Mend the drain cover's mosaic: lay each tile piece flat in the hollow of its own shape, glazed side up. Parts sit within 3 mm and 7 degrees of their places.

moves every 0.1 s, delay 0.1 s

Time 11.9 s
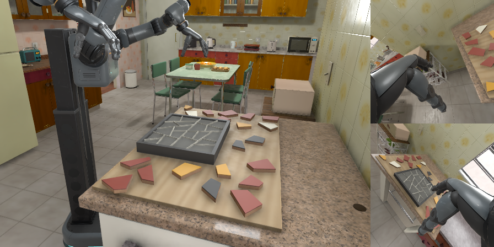C521 R440526455500600500600500505096t517487622i529606624m506607625r482607621e446469530 L518541598500600500400500495096t517513622i529394624m506393625r482393621e465510681

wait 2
Lr501511502
Lr504542495
Lr505563468
Lr504551450
Lr501524457
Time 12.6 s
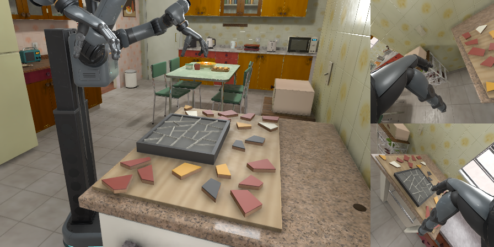C521 R440526455500600500600500505096t517487622i529606624m506607625r482607621e446469530 L518541598500600500400500495096t517513622i529394624m506393625r486437614e465510681

hold
Lr500501493
Lr500499495
Lr500499496
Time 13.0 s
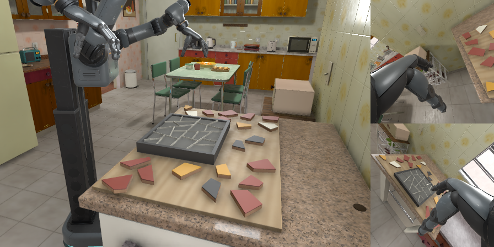C521 R440526455500600500600500505096t517487622i529606624m506607625r482607621e446469530 L518541598500600500400500495096t517513622i529394624m506393625r487461571e465510681

Rr501490501
Rr504458495
Rr505437468
Rr504449448
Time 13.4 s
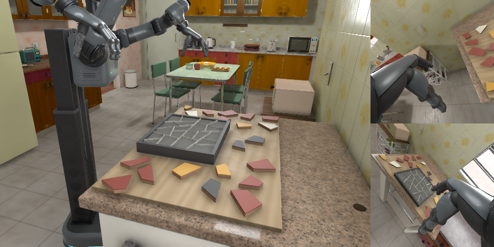C521 R440526455500600500600500505096t517487622i529606624m506607625r484591622e446469530 L518541598500600500400500495096t517513622i529394624m506393625r487460567e465510681

Rr501477454
hold
Rr500500492
hold
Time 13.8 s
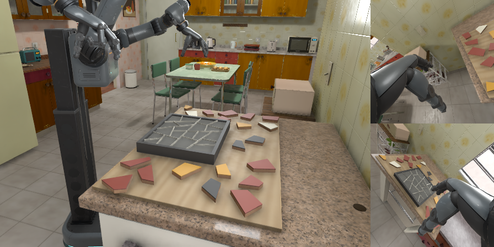C521 R440526455500600500600500505096t517487622i529606624m506607625r487540569e446469530 L518541598500600500400500495096t517513622i529394623m506393625r487460567e465510681

Rr500500499
L498501499498500501500
L496502497495499502500
L494502495492499504500
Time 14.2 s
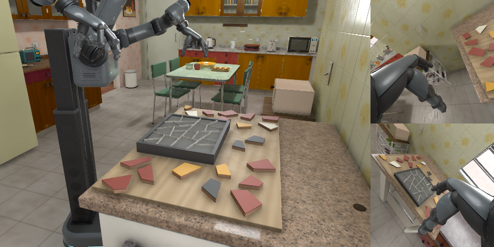C521 R440526455500600500600500505096t517487622i529606624m506607625r487540567e446469530 L518541598499600499400499495096t517513622i529394623m506393625r487460567e465511681

L491503493489498506500e498504506
L488503491487497508500e497505508
L485502490484496509500e497509510
L483500488480495511500e496511512
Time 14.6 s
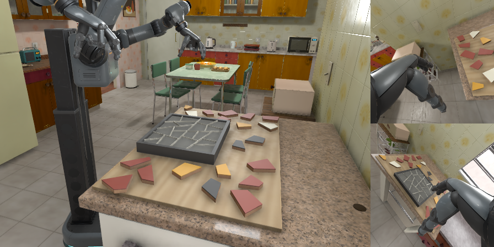C521 R441526455500600500600500505096t517487622i529606624m506607625r487540567e446469530 L514542594491598483401490493096t517513622i529394623m506393625r487460567e464513684

L481497487477494514500e494512515
L479493487475493517500e494515515
L479488488473491519500e492515517
L479483489472489522500e490516519
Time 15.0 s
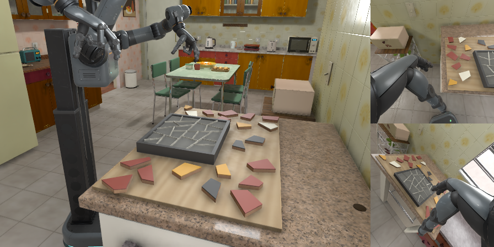C521 R440526455500600500600500505096t517487622i529606624m506607625r487540567e446469530 L505540588475583451406467491096t517513622i529394623m506393625r487460567e462518690

L480477492470487525500e488516519
L482471495469485529500e487517519
L485465499468484532500e485516519
L490461504468483535500e483516520
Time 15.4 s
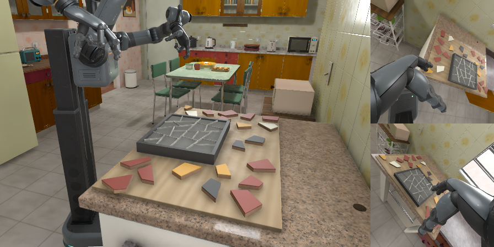C521 R440526455500600500600500505096t517487622i529606624m506607625r487540567e446469530 L495526582465534412431427499096t517513622i529394623m506393625r487460567e456526700

L496458510468483539500e482516519
L502457517467482543500e479517521
L510459525467482546500e477516520
L517462531467482550500e475513519
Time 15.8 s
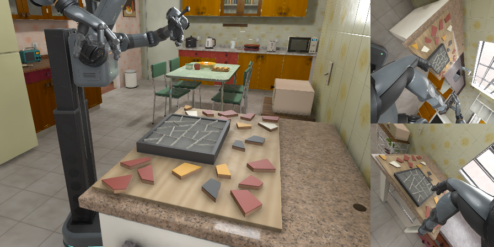C521 R440526455500600500600500505096t517487622i529606624m506607625r487540567e446469530 L495509586485480403473407524096t517513622i529394623m506393625r487460567e449531706

L522468537468483552500e474509518
L527477542468484554500e473508517
L531487545468485556500e473508515
L532497546468486557500e473506513
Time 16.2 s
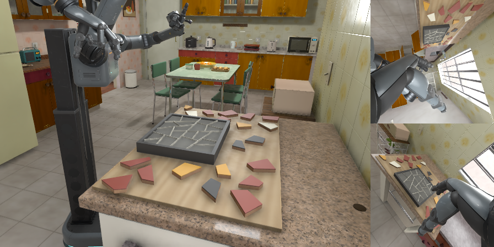C521 R440526455500600500600500505096t517487622i529606624m506607625r487540567e446469530 L508493605549448430535439571096t517513622i529394623m506393625r487460567e435536716

L530506545468488555500e472505512
L524511541469491550500e474503510
L516512535471494545500e477503508
L508508527473497537500e481504506
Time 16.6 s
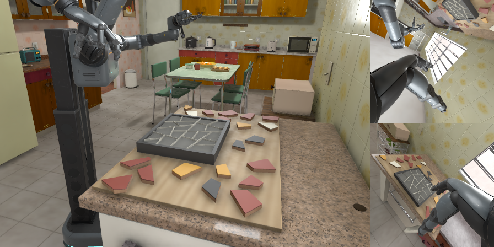C521 R440526455500600500600500505096t517487622i529606624m506607625r487540567e446469530 L521496624587475457545505589096t517513622i529394623m506393625r487460567e426536720

L503507521475499531500e484504505
L500507517477501527500e485504504
L499508514479501526500e487505503
L501513515483498528500e488503503
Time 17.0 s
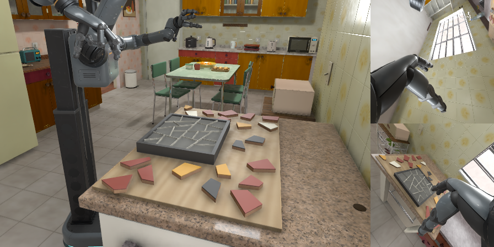C521 R440526455500600500600500505096t517487622i529606624m506607625r487540567e446469530 L523500634592507461528557577096t517513622i529394623m506393625r487460567e418537722

Re500500500 L504520518487494532500e487500502
L506526520493491533500e489496502
L503528520500490531500e493495502
L497530518504491530500e493496502
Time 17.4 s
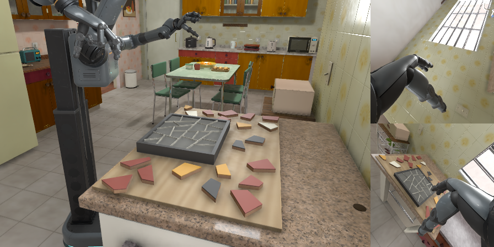C521 R440525455500600500600500505096t517487622i529606624m506607625r487540567e446469530 L524510642584540463491576564096t517513622i529394623m506393625r487460567e412536723

L492528517505492528500e493492501
L487526516506492526500e493491501
L482525514506493525500e493492501
L478523512506495524500e496493500
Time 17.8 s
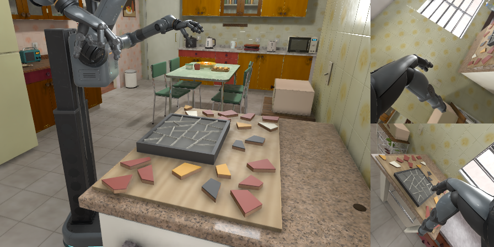C521 R440526455500600500600500505096t517487622i529606624m506607625r487540567e446469530 L520524649563574476454560565096t517513622i529394623m506393625r487460567e409534724

L476520511506497522500e496493500
L475518510506497520500e495493500
L475515508506498519500e497493500
L475512507506499517500
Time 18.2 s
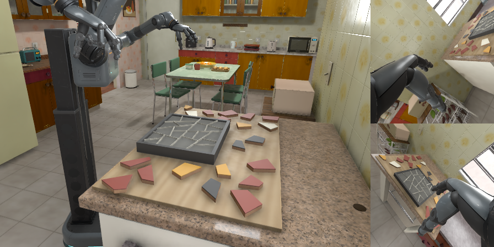C521 R440526455500600500600500505096t517487622i529606624m506607625r487540567e446469530 L509534655536592486434536566096t517513622i529394623m506393625r487460567e407532724

L476509507506499515500
L477509506505499514500
L480506505504500512500
L483504504504500510500
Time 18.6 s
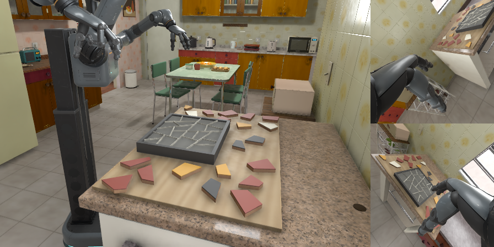C521 R440526455500600500600500505096t517487622i529606624m506607625r487540567e446469530 L497539658514599494427514567096t517513622i529394623m506393625r487460567e406530724

L487503504504500507500
L490503503503500505500
L493502502501500504500
L496500501
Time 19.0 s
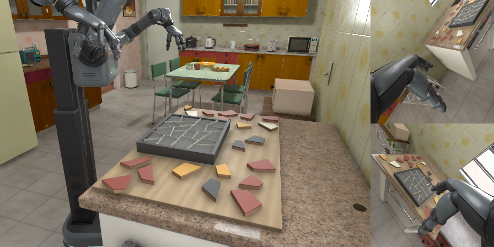C521 R440526455500600500600500505096t517487622i529606624m506607625r487540567e446469530 L491540659502600500426502568096t517513622i529394623m506393625r487460567e405528724

L499500501500500501500
L500500500
hold
hold
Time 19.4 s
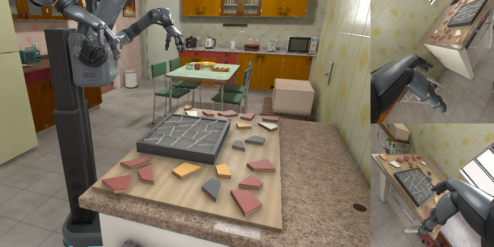C521 R440526455500600500600500505096t517487622i529606624m506607625r487540567e446469530 L490540660500600500426500568096t517513622i529394623m506393625r487460567e405528724

hold
R499500500
R498500499500501501500
R496500498500502501500
R495501498500503502500e505505498
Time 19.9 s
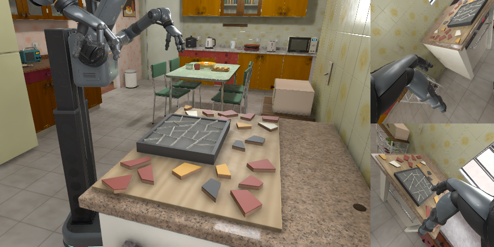C521 R440526455499600500600501504096t517487622i529606624m506607625r487540567e446469530 L490540660500600500426500568096t517513622i529394623m506393625r487460567e405528724

R494501497500504502500e508507497
R492501496500505503500e508507497
R491501496499506504500e509507496
R489501496499506504500e510509496
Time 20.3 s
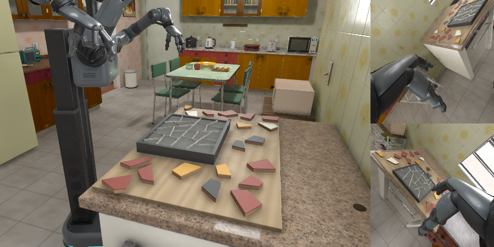C521 R437526453495600500600505497096t517487622i529606623m506607625r487540567e449471529 L490540660500600500426500568096t517513622i529394623m506393625r487460567e405528724

R488500495499507504500e511511494
R487499495499508505500e511513493
R485498494499509506500e512514493
R484498494498510506500e513515492
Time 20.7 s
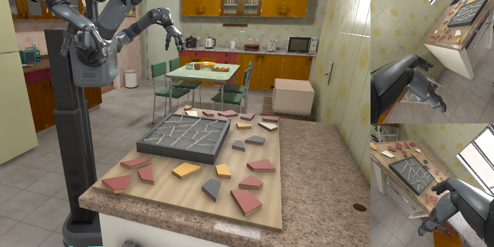C521 R430526451487599499598513484096t517487622i529606623m506607625r487540567e455478526 L490540660500600500426500568096t517513622i529394623m506393625r487460567e405528724

R482497494497510506500e513516492
R481496495497511507500e513518491
R481493496497511508500e514521490
R481491496496512509500e514523489
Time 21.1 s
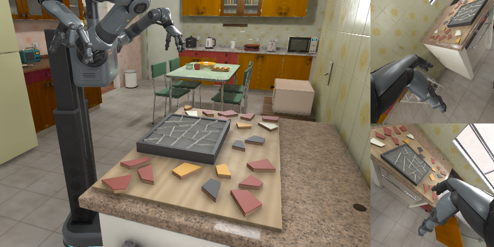C521 R423524449478598498593520469096t517487622i529606623m506607625r487540567e459483523 L490540660500600500426500568096t517513622i529394623m506393625r487460567e405528724

R481490496495512509500e513524489
R481488497494513509500e512526488
R481485498493513510500e511528487
R482483500492513510500e510529486
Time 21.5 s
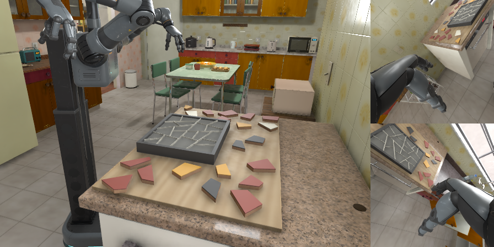C521 R414519447465593496582529451096t517487622i529606623m506607625r487540567e465494518 L490540660500600500426500568096t517513622i529394623m506393625r487460567e405528724

R484480501491513511500e508531485
R487478502491513512500e506533484
R490477503490512512500e504533484
R493475505489512513500e502535483
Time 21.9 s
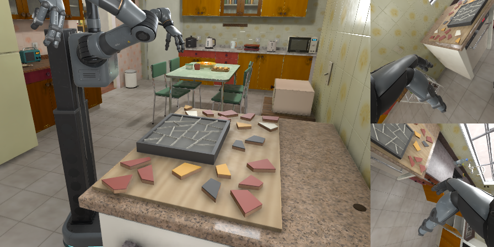C521 R407510447448585492565533432096t517487622i529606623m506607625r487540567e468507511 L490540660500600500426500568096t517513622i529394623m506393625r487460567e405528724

R497473506488511513500e500536483
R501472507487511514500e497535483
R505472509487510515500e494537482
R510473510486509516500e490538480
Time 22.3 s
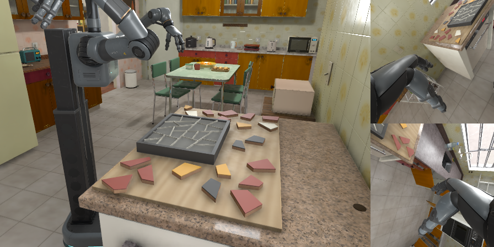C521 R406496450428568487543529415096t517487622i529606623m506607625r487540567e467527502 L490540660500600500426500568096t517513622i529394623m506393625r487460567e405528724

R515475511486507517500e488538482
R520478512487506518500e485537482
R523481513488505521500e482536483
R525485513490503523500e479535483
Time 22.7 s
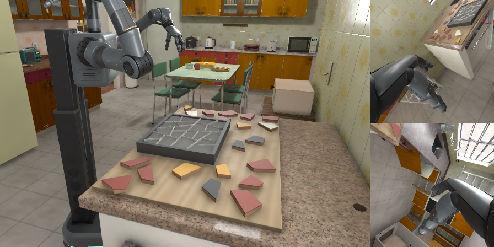C521 R412487455413546483529521407096t517487622i529606623m506607625r487540567e463539496 L490541660500600500426500568096t517513622i529394623m506393625r487460567e405528724

R525490513493501525500e475534483
R525495514496501529500e472533484
R525499514498502531500e469533485
R525502514501503533500e467529486
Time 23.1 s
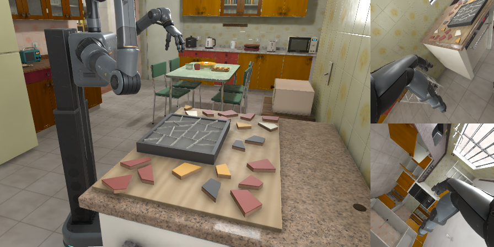C521 R423482461402505482519522404096t517487622i529606623m506607625r487540567e452554489 L490540660500600500426500568096t517513622i529394623m506393625r487460567e405528724

R525506514503503534500e465526487
R526510514504504535500e462524488
R527513513505506536500e460521489
R528517512505507536500e457517490
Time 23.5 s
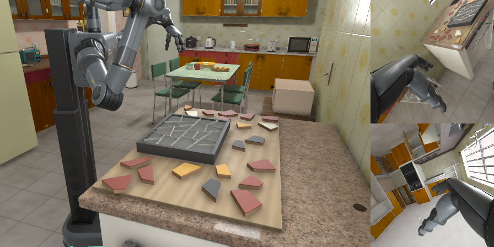C521 R434483467412455486500531405096t517487622i529606623m506607625r487540567e437566483 L490540660500600500426500568096t517513622i529394623m506393625r487460567e405528724

R527522511505507536500e456513491
R526526510505508536500e454509492
R526530510505509536500e454505493
R523534508505510536500e454501494
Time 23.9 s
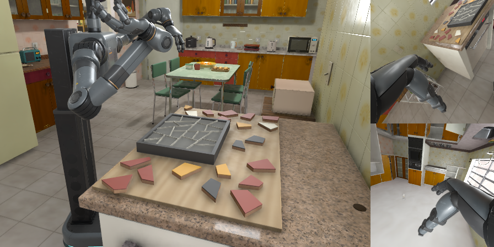C521 R449494472453413488468529410096t517487622i529606623m506607625r487540567e412573478 L490540660500600500426500568096t517513622i529394623m506393625r487460567e405528724

R521538507505511537500e453498495
R522539507503511539500e454494497
R532539509499509545500e456490498
R550534514493503550500e466487498
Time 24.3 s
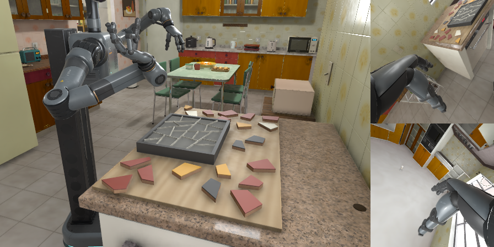C521 R460508475502401487445510417096t517487622i529606623m506607625r487540567e396572477 L490540660500600500426500568096t517513622i529394623m506393625r487460567e405528724

R563523520489494545500e483491498
R566513526487486536500e497496499
R564509530487482529500e504499499
R560509533488480526500e508500499
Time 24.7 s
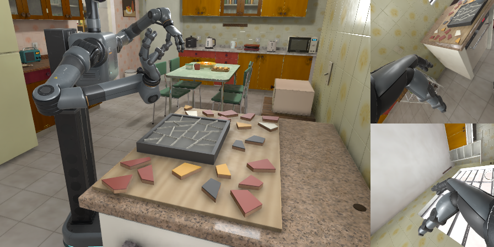C521 R488517485560420507462464415096t517487622i529606623m506607625r487540567e387568476 L490540660500600500426500568096t517513622i529394623m506393625r487460567e405528724

R553510536488480524500e509500498
R547513538488479523500e509500498
R542515540489479522500e510500499
R536518542489478521500e510499499
